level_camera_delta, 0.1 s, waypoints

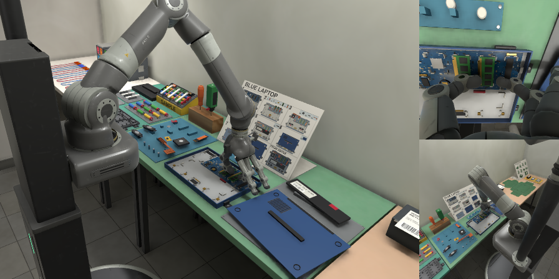R 135 715 1051, 2 100 -2, 64 -3 -77, 28, tips 0 -27 157, 30 124 157, 0 24 160, -30 124 157. Base. Camera 737, 2 47 88, 100 -5 0

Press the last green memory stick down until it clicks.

R526500494496500497501t500500500i500500500m500500500r500500500 B500500500
